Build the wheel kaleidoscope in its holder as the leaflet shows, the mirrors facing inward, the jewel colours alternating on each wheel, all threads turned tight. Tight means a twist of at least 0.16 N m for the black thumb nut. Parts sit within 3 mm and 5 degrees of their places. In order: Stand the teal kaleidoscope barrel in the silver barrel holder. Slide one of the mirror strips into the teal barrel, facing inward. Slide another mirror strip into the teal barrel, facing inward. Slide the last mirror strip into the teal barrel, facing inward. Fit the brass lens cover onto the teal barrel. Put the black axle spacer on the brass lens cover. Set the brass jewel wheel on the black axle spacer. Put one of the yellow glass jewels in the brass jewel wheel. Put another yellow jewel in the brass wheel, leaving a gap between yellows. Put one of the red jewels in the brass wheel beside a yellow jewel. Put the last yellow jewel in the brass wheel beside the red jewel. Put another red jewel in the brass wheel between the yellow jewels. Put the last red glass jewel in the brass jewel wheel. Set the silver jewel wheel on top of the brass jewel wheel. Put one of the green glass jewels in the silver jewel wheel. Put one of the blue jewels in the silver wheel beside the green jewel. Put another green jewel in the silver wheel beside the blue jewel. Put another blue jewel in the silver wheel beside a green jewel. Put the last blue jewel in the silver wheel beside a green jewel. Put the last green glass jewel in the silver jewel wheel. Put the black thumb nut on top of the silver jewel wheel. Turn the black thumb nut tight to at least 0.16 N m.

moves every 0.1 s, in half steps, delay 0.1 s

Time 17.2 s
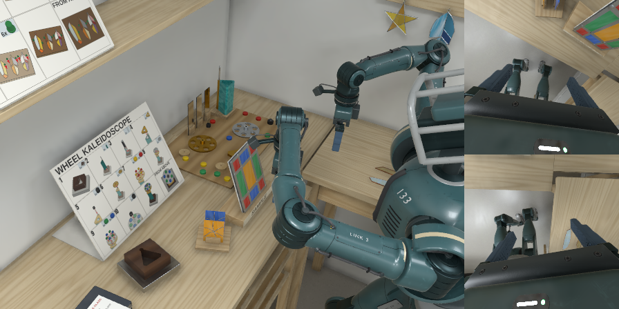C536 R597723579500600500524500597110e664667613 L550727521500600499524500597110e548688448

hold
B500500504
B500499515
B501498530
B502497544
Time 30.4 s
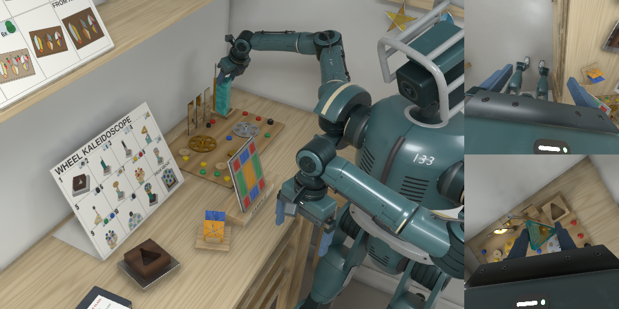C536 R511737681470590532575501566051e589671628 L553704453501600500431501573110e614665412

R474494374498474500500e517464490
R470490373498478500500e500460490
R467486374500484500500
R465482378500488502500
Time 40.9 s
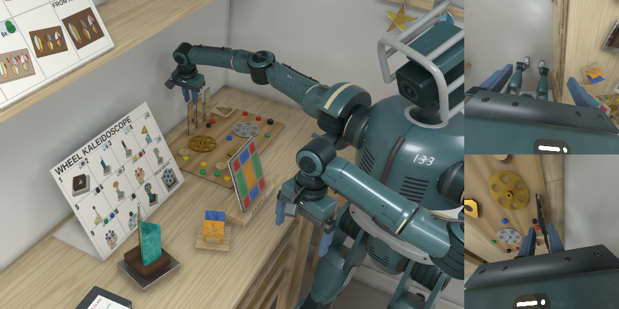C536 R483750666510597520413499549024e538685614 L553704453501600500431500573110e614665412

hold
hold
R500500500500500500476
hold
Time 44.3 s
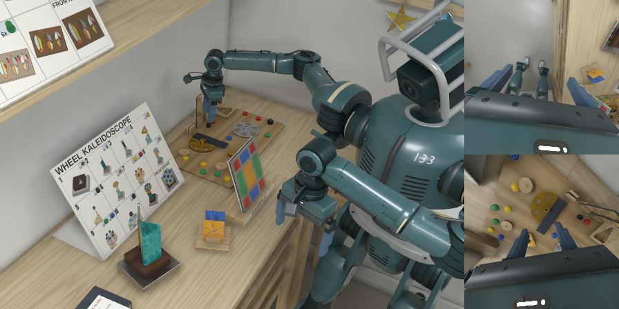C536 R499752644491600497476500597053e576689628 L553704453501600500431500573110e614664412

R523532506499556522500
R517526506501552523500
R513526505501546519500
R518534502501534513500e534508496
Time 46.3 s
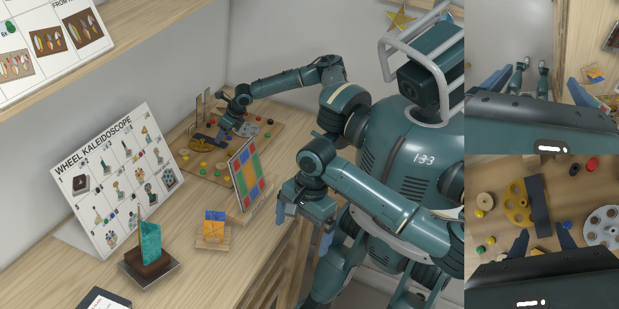C536 R511775646469594515548502588053e594691628 L553704453501600500431500573110e614665412

hold
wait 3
R500510500e496496501
R500520500e485494502
R500524502498502500500e483496502
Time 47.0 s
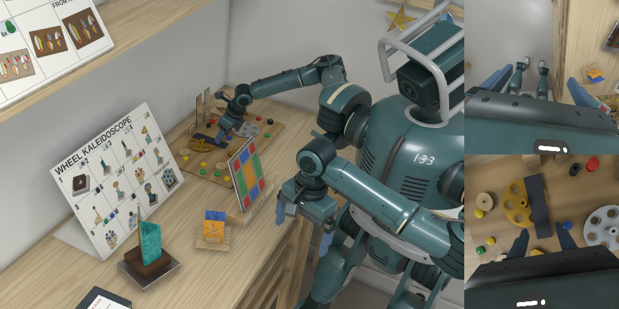C536 R511776646469594515548502588053e594691628 L553704453501600500431500573110e614665412

R498524501e483494502
R500522500e483494502
R500516498e487496501
R502510500e489492501
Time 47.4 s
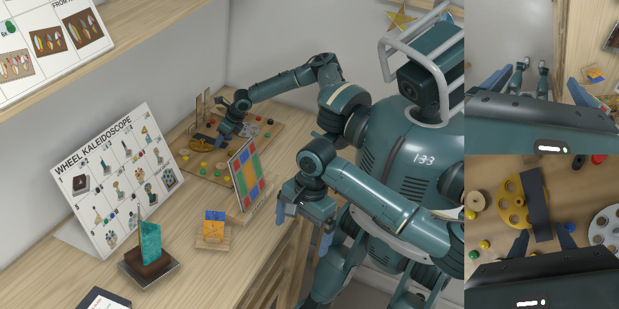C536 R510781646469594515549502587053e590689628 L553704453501600500431501573110e614665412

Re489488501
R500502500
hold
hold
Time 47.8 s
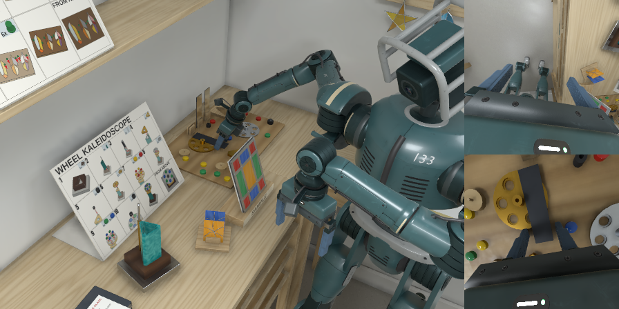C536 R511782646469594515549502587053e588688629 L553704453501600500431500573110e614664412

R500500500500500500460
R500500500500500500460
R500500500500500500460
R500500500500500500462
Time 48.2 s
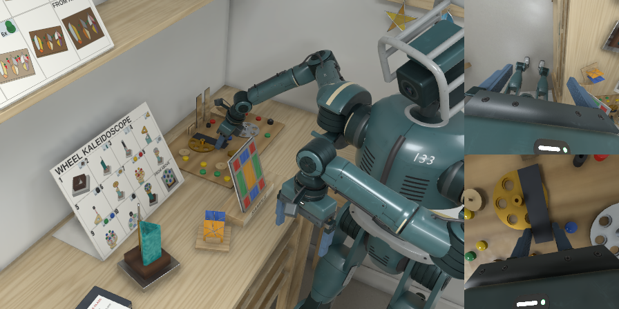C536 R511782646469594515549502587038e588688629 L553704453501600500431501573110e614665412

hold
hold
R500482500e498476501
R500464500e491450502 Le500504500
R498446500e488432499
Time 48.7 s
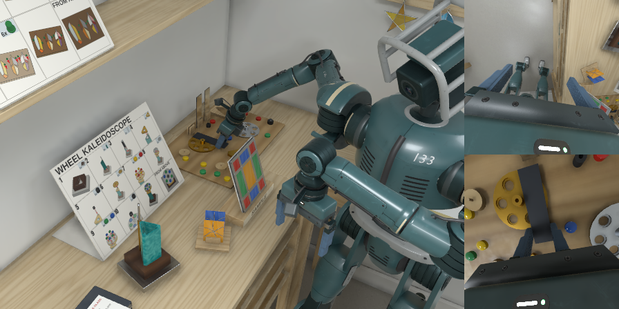C536 R511781647469594515549502587036e588686629 L553704453501600500431501573110e614665412

R496438499500496500500e489426495
R492446500498478493500e487446495
R483456502495458486500e486486499
R477456502494444482500e487510501
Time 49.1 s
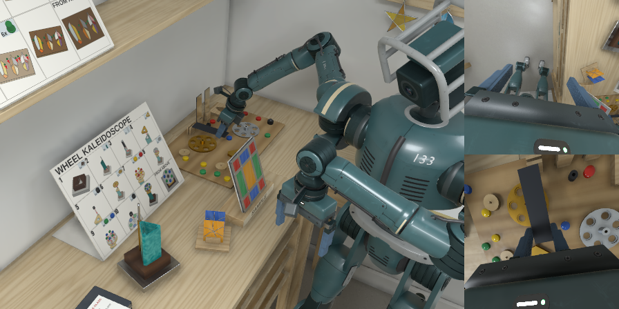C536 R510768647470595513543501590036e585672628 L553704453501600500431500573110e614665412

R474454504497438481500e475516502
R474454504499434479500e459510500
R474456506501434478500e451504496
R475460508505434479500
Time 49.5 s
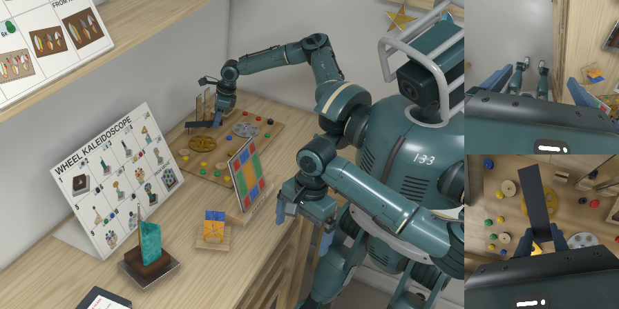C536 R504758647481598498499502600036e579674628 L553704453500600500431500573110e614665412

R478464513507434479500
R484472517515436475500
R487482517519436472500
R487486519524436471500
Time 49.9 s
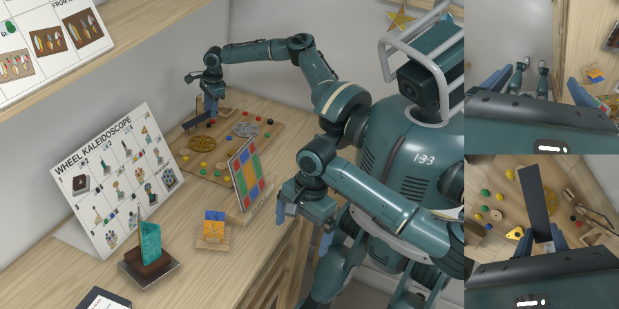C536 R499750650499600499451500587036e567674626 L553704453501600500431500573110e614665412

R486486521527436474500
R486488523530436479500
R486490523531438483500
R482490522532438485500
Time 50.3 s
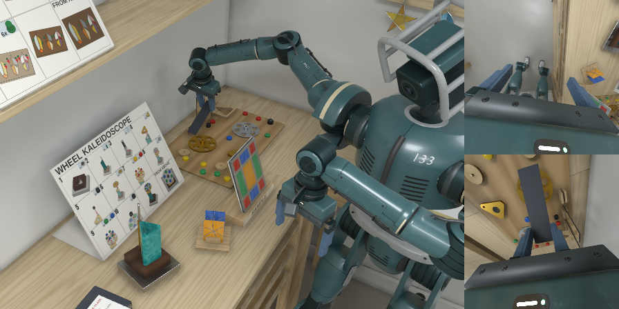C536 R497747655514596524415499553036e557671623 L553704453501600500431501573110e614665412

R480490524535438490500
R478490521536438497500
R481490520535438500500
R482494516534440504500
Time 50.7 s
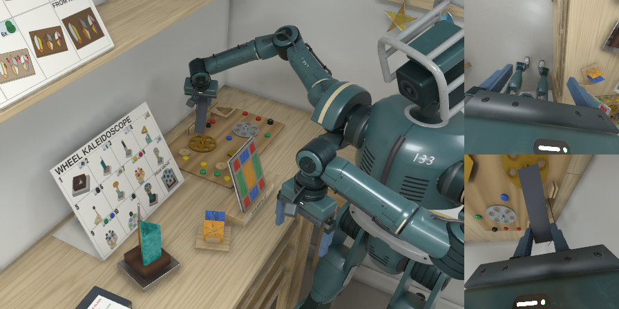C536 R492745660503585553400498508036e557666622 L553704453501600500431501573110e614665412

R481496512532442506500e526482504
R481498510529446509500e527492507
R481498510526450513500e529496507
R482498508523452514500e533506510
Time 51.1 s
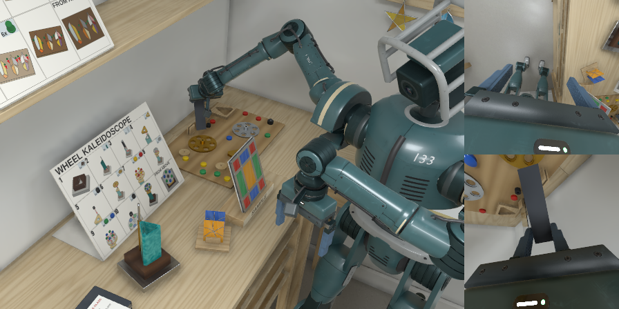C536 R488744663472568568407498464036e563662623 L553704453501600500431500573110e614665412

R482498506523450516500e539522516
R483500504522450518500e557536520
R485498502522452520500
R487498501517456521500
